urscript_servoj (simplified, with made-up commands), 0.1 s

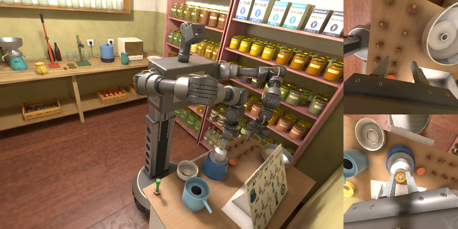R joints 109 -1 -106 101 -70 16 162, 454 4 1062, 0 0 -100, -50 87 0, 27. L joints 102 41 -116 112 -70 2 75, 480 295 986, 0 0 -100, 100 9 0, 58. Torso joints 813. Base. Camera 817 -679 1685, -64 54 -55, 59 80 11
right: servoj([1.9063, -0.0154, -1.8586, 1.7695, -1.2175, 0.2721, 2.8327])
right: rq_move(193)
left: servoj([1.7867, 0.7103, -2.0259, 1.9578, -1.2217, 0.0380, 1.3092])
left: rq_move(122)
set_torso([0.813])
set_base([0.000, 0.000, 0.0000])

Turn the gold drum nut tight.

right: servoj([1.9056, -0.0164, -1.8586, 1.7671, -1.2180, 0.2725, 2.8317])
right: rq_move(158)
set_base([0.000, 0.000, 0.0005])
